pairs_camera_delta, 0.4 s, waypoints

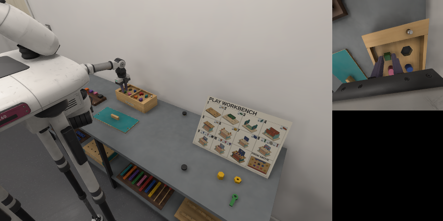R -327 -162 1443, 3 79 61, 63 -49 61, 23. Base. Camera 1651, -3 -80 -61

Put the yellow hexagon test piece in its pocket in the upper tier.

position x=+22 y=-6 z=-38 rotation rx=+0.2 ry=+2.6 rz=+2.0 grip=+20
